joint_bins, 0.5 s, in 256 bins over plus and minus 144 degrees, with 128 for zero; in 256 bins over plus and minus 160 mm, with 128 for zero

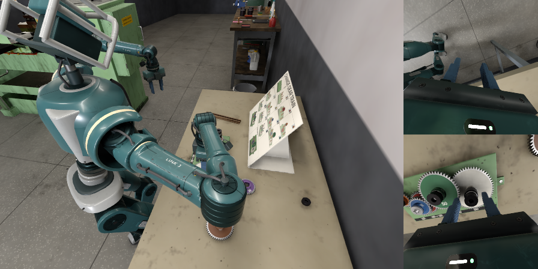R joints 104 79 -112 139 -94 82 112, 294 -279 83, 1 1 -100, -79 -62 -1, 50. L joints 119 61 -122 112 -79 80 -44, 419 292 132, 0 0 -100, 100 0 0, 46. Torso joints 392. Base. Camera -33 -674 687, 47 59 -66, 77 -64 -3

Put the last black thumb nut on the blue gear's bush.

130 129 130 128 131 131 126 116 128 128 128 128 128 128 128 108 128 128 128 128
